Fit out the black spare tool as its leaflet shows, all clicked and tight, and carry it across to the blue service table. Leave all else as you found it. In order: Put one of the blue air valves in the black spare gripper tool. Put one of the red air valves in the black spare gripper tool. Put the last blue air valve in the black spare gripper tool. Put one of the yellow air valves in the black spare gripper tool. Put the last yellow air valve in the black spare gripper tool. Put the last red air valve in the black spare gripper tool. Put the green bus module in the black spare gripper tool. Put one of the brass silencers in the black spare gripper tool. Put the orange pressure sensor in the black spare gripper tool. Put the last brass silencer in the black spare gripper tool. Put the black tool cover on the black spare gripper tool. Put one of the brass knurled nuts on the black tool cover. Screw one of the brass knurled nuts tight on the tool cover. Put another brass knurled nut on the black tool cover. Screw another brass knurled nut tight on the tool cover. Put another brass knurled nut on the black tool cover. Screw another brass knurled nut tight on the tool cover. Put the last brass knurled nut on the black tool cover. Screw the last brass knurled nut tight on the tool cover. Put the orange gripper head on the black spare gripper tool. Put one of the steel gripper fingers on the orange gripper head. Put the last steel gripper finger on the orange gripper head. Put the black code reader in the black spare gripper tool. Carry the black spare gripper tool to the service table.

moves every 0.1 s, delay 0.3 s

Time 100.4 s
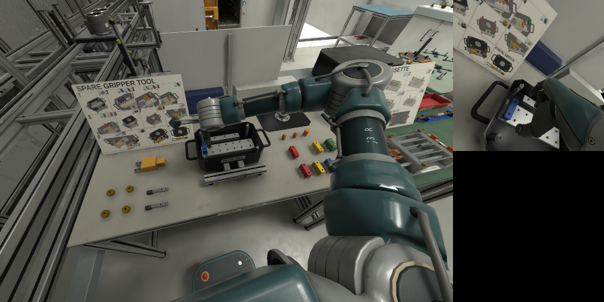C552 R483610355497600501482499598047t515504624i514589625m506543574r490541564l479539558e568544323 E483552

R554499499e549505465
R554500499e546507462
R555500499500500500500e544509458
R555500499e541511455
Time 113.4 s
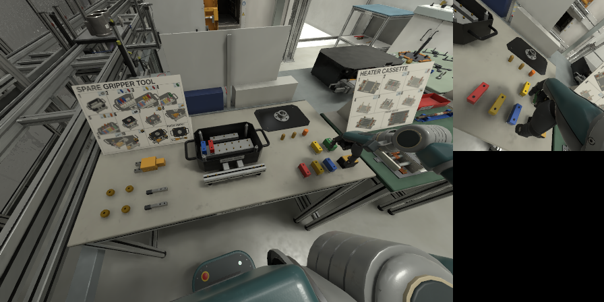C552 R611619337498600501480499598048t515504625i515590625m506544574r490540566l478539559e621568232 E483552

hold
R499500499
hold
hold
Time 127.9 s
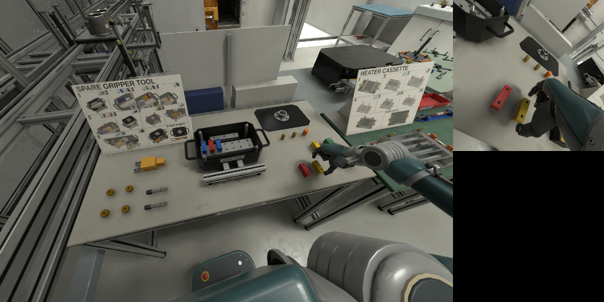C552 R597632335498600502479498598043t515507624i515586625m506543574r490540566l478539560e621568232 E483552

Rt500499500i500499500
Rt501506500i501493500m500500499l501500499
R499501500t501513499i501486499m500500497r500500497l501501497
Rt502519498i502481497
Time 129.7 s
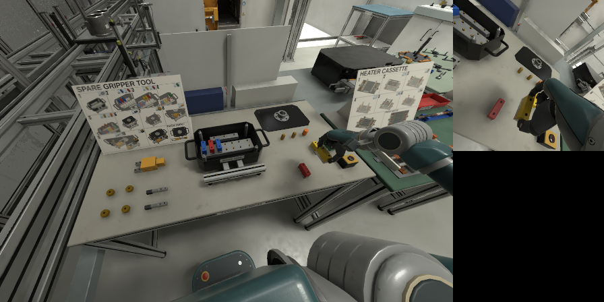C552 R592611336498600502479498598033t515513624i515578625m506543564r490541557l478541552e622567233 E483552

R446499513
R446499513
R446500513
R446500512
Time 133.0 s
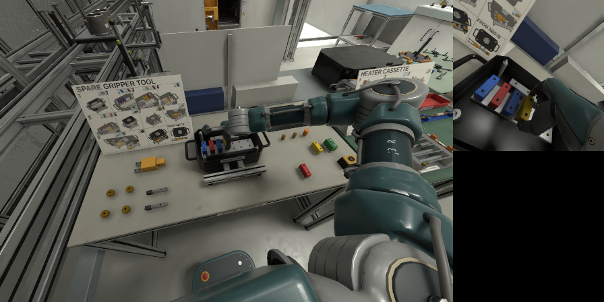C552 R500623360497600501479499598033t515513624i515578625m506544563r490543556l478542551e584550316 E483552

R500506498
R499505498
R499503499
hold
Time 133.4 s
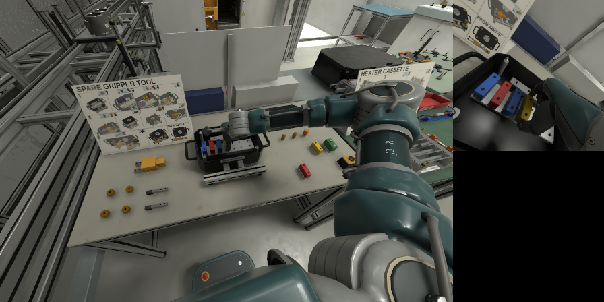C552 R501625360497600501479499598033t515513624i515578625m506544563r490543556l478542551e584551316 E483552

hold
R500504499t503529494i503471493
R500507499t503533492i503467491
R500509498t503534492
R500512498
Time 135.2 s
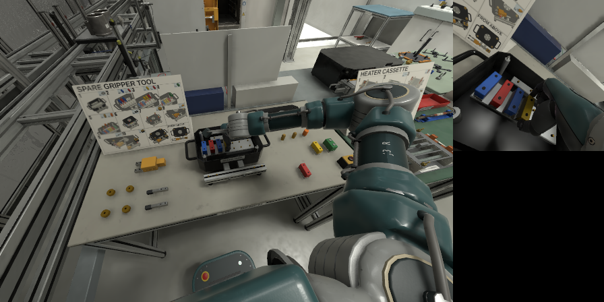C552 R500627361497600501479498598033t515513624i513578625m506544563r490543556l478542551e583552317 E483552

R500498498t500499500i500501500
R500496498t500498500i500502500
R500494498t500493500i500508500m500499504r500498504l500499503
R499490499t500495500i501509500m500500506
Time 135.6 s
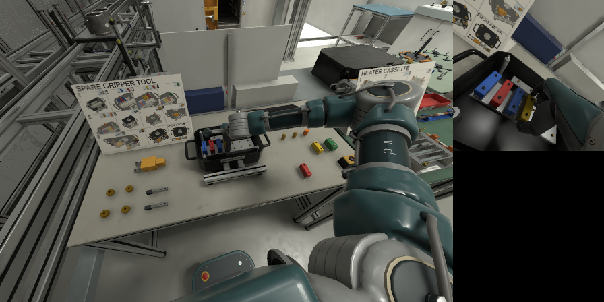C552 R501626360497600501479499598036t515511624i514580625m506544563r490543556l478542551e583551316 E483552

R499481499i501505500m500500506r500498507l501498506
R501472499m500500506r500500504l501499503
R513463499t500498500i501501500m500499505r500500504l500500503
R527462500l500500502e526483479
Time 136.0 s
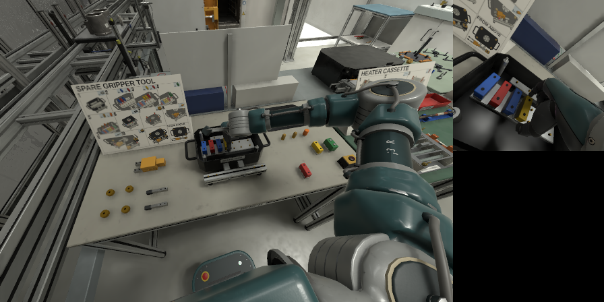C552 R501624360497600501479499598046t515505624i514588625m506544568r490541559l478541554e584550316 E483552

R542471500m500500502r500500502
R551485499r500500502
R557496499l501500501
R557499500r500499501
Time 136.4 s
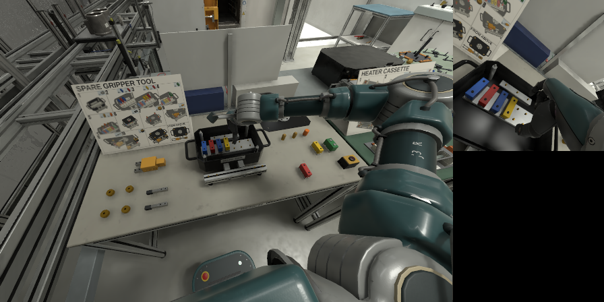C552 R508609360497600501479498598047t515504624i515589625m506543573r490541564l478540558e591545311 E483552

R556500500500501499500
R556500500l500499501
R556500500
R557500500
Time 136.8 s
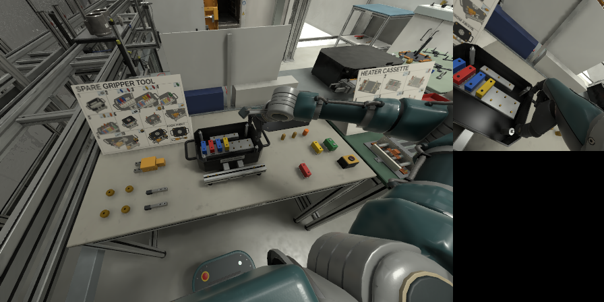C552 R531608360497600501479498598048t515504624i515590625m506543574r490540566l479540559e606547295 E483552

R557500500
R557500500
R557499500
R557499499
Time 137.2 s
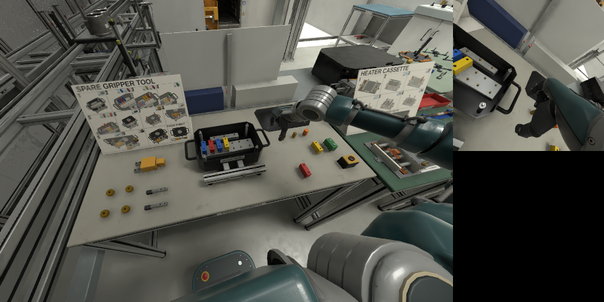C552 R554608361498600501480498598048t515504624i515590625m506543574r490540566l478539560e616553278 E483552

R557499500e505511474
R556500500e504511479
R555503500e503508482
R553510499500500499500e502505486
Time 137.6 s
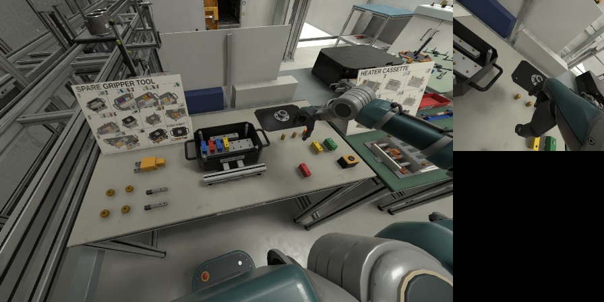C552 R578608361498600501480498598048t515504624i515590625m506543574r490540566l478539560e621557264 E483552

R543524499e501503492
R530535499e500501499
R515536499
R505528499
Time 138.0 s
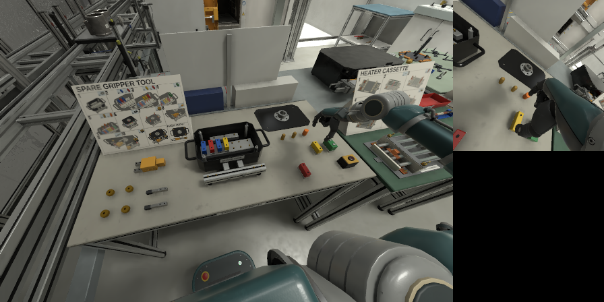C552 R600611362498600502480498598048t515504624i515590625m506543574r490540566l478539560e622560257 E483552

R499516498
R499507498
hold
R499500499
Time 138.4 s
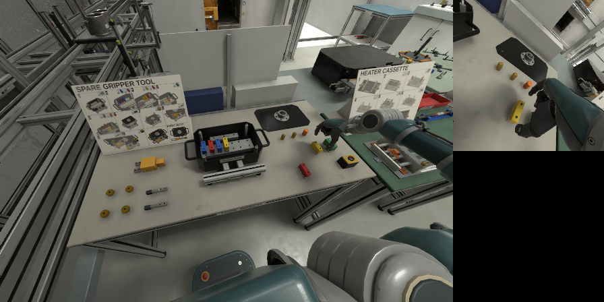C552 R606624362498600501480498598048t515504624i515590625m506543574r490540566l478539560e622560257 E483552

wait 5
R498499499
hold
hold
hold
R499509499
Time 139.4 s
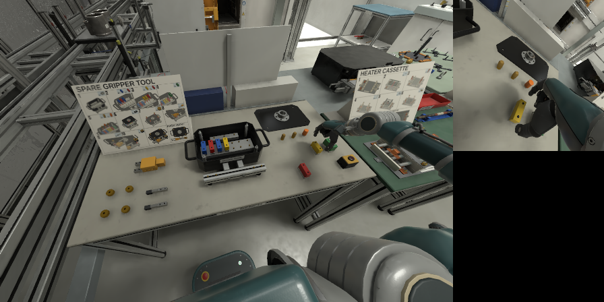C552 R606625362498600501480498598048t515504624i515590625m506543574r490540566l478539560e622560258 E483552

R498520499t500504500i500496500
R498523499t500506500i500494500
R499519499i500494500
R500511498t500505500i500494500
R499505498t500505500i500494500
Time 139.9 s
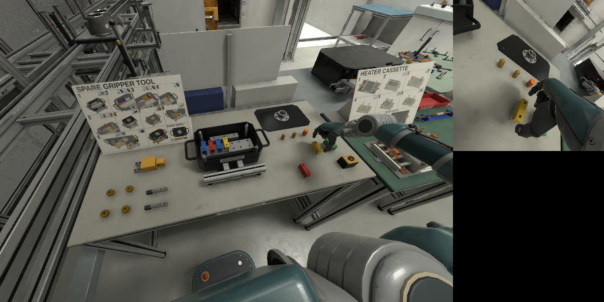C552 R606629362498600501480498598047t515504624i515589625m506543574r490540566l478539560e622559259 E483552

Ri500495500
R498500499t500504500i500499500
R499500499t500505500i500494500m500500499l501500499
Rt501512499i501487499m500500497r500500497l501501498
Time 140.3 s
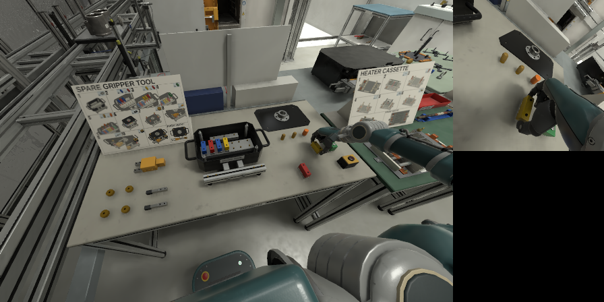C552 R606635362498600501480498598036t515511624i515581625m506543574r490540566l478539560e622559261 E483552

R499500498t501518498i502481497l501500497
Rt501518498m500500497r500500497l501500497
Rt501520497i502480496m500500497r500500497l501500497
Rm500500497r500500497
R499497498m500500497r500500497l500500498
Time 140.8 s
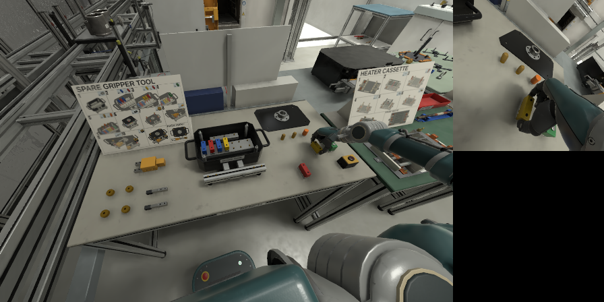C552 R606635362498600502480498598033t515513624i515579625m506544572r490540564l479539558e622559261 E483552

R499484499m500500497r500501497l500500498
R498467500
R496452500m500500497r500501498l500501498
R494446499
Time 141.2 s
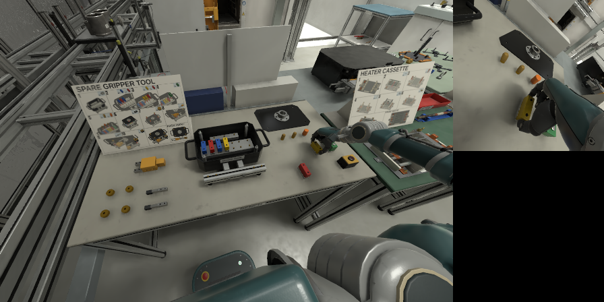C552 R606635362498600501480498598033t515513624i515578625m506544568r490540560l479539555e622559261 E483552

R481450499
R465460500m500501498r500501499l500501499
R451476500
R444490500
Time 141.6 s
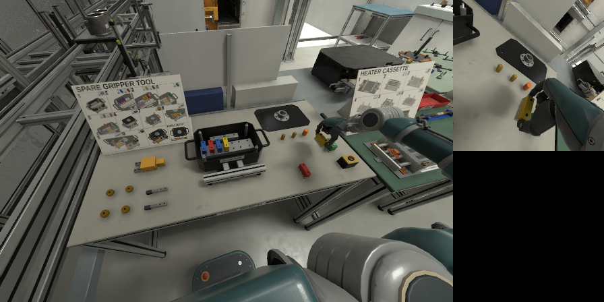C552 R605619362498600502480498598033t515513624i515578625m506544564r490541558l479540552e622559257 E483552

R441498499r500501499l500501499
R441499499
R441499498500500501500
R441499498
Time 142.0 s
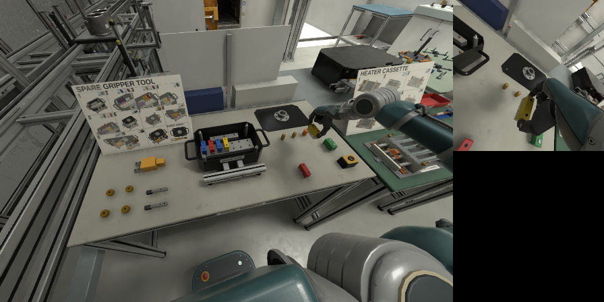C552 R588608362499600501480498598033t515513624i515578625m506545563r490542557l478541551e622558260 E483552

R442499498
R442499499
R441499499e482490538
R441499499e478487540
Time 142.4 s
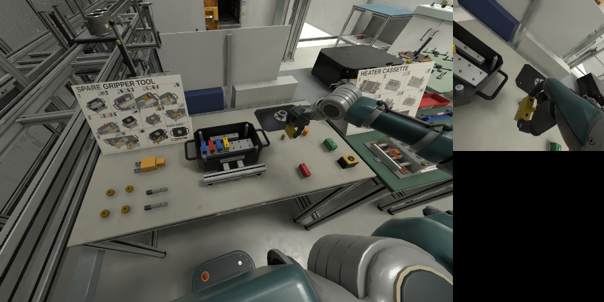C552 R564608362498600501480498598033t515513624i515578625m506545563r490542556l478542551e619555271 E483552

R442499498
R443499498
R442501498
R443504499
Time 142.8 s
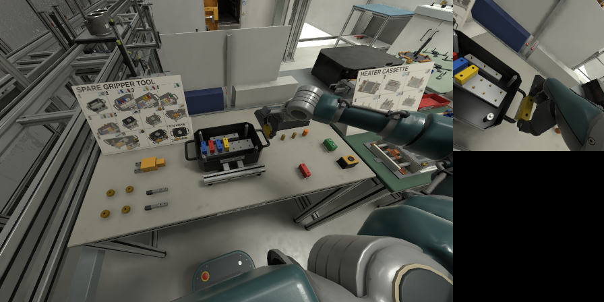C552 R540608362498600501480498598033t515513624i515578625m506545563r490542556l478542551e612551287 E483552

R452518499e466499534
R465530498e471505526
R482533497
R494527498
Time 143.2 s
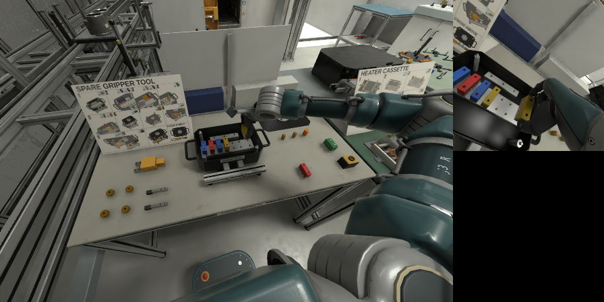C552 R517608362498600501480499598033t515513624i515578625m506545563r490542556l478542551e599547304 E483552

R499515499
R499507498
R499502498
hold
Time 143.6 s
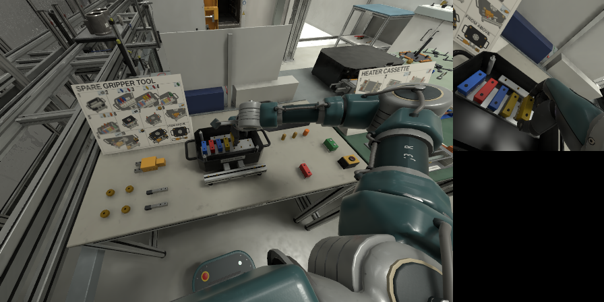C552 R508620362498600501480499598033t515513624i515578625m506545563r490542556l478542551e591550311 E483552

hold
hold
hold
R500501499500500501500
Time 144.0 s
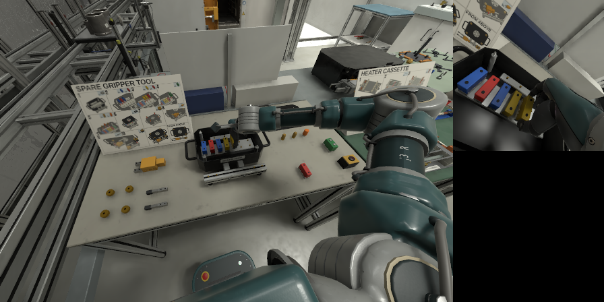C552 R508622362498600501480499598033t515513624i515578625m506545563r490542556l478542551e590551311 E483552

R500504499
R500506499500501501500t502520497r499501500
R499506499
R499506499
R499505498
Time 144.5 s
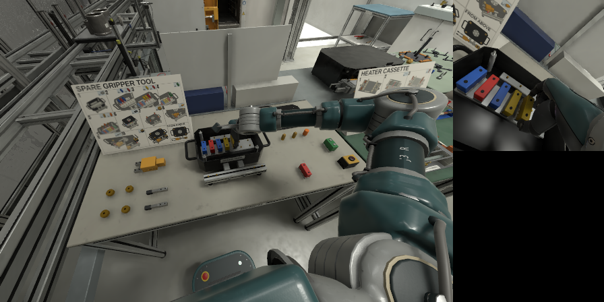C552 R508624362497600501480499598033t515513624i515578625m506545563r490542556l478542551e591552311 E483552

R499503499
hold
hold
R500504499t502524496i502477496
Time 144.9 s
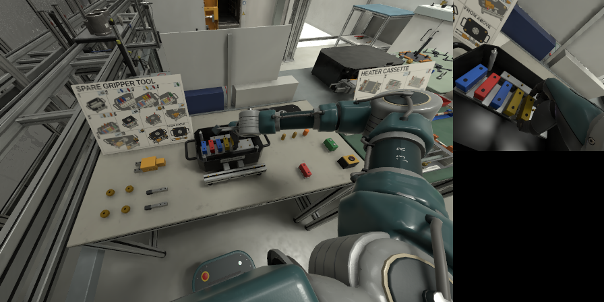C552 R508626362496600501481498598033t516513624i515578625m506545563r490543556l478542551e590553311 E483552

R500506498t503533493i504469492
R500509498t503534492i504468491
R500512499t503534492
R500514499i503468491
R500516498
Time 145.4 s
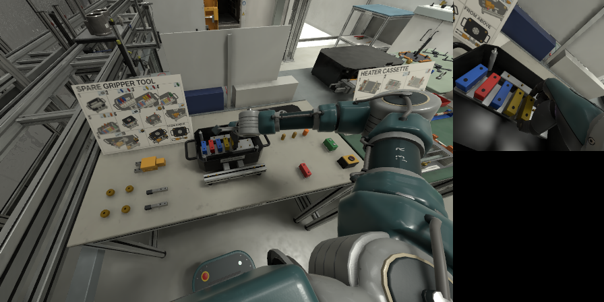C552 R508626362496600501481498598033t516513624i515578625m506545563r490543556l478542551e590553312 E483552

hold
R501514498
R501510498
R501506498e501499500
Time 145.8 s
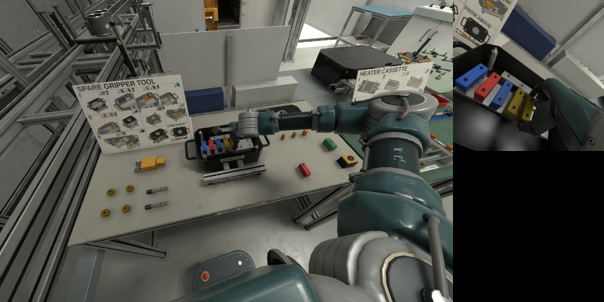C552 R508627363496600502481497598033t514513624i514577625m506545563r490543556l478542551e590554313 E483552

R500505498
hold
R500506498
hold
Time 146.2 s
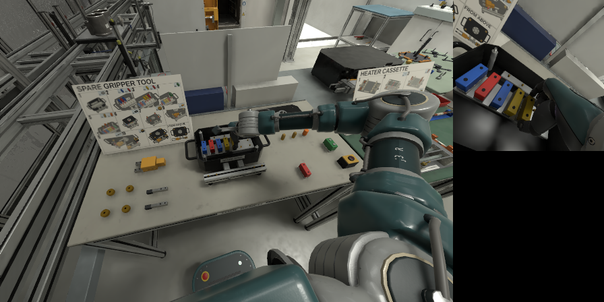C552 R508626363496600501481498598033t515513624i515577625m506545563r490543556l478542551e590554312 E483552

Rt502526495i503476494
R500504498t501509499i501492499
R500503498t500499500i500501500
R500501498t500499500i500501500
R500499498t500499500i500501500
R500497498t500498500i500502500
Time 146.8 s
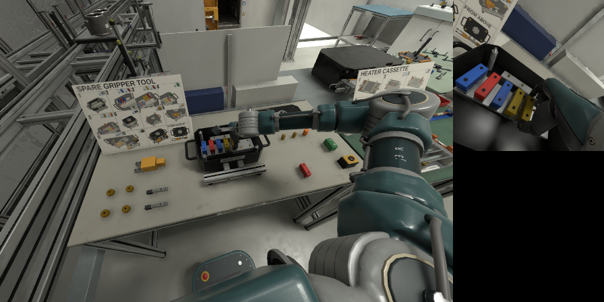C552 R508627362496600501481498598034t515512624i515578625m506545563r490543556l478542551e590553312 E483552

R500496499t500495500i500505500m500500502r500499501l500499501
R500494499t500495500i500508500m500499506r500500503l501497503
R499491499r500499504l500499504
R499482499t501500500i501503500m500500506l501499503
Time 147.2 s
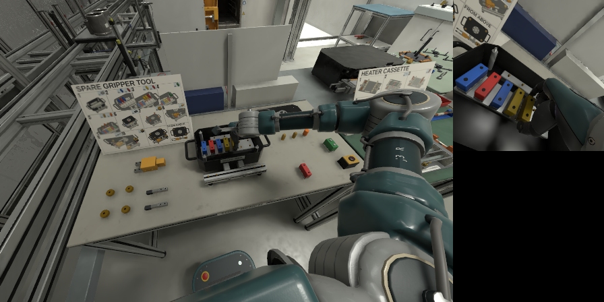C552 R508626362496600501481499598038t515509624i514581625m506545563r490543556l478542551e590553312 E483552

R501472498t501500500m500500506r501497504l501499505
R511463494t500498500i500502500r500498504l501499504
R524461489m500500503l500500504e527486476
R538471483r500500502l500500502
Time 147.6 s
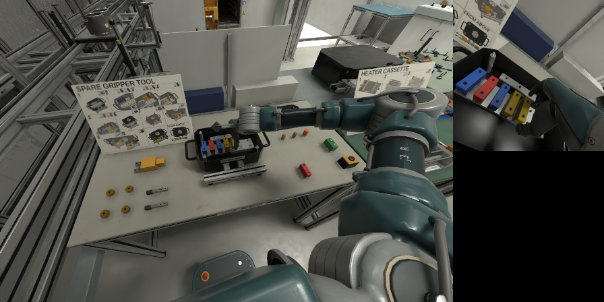C552 R508621362496600501481498598045t515506624i515588625m506544570r490542560l478540555e591552311 E483552

R546485479r500500502
R551496477500499499500
R551499477
R551500477
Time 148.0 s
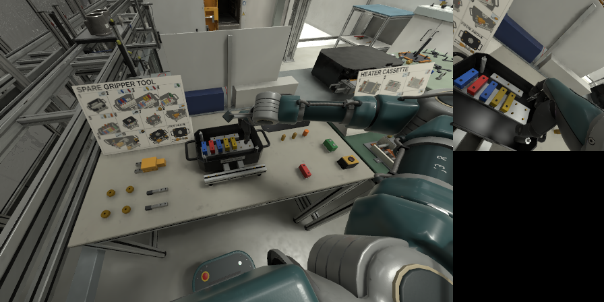C552 R520609357496600501481498598048t515504624i515589625m506544574r490540564l478539559e600548302 E483552

R551500477
R551500478e522518437
R551500477e517520436
R551500478e512520436
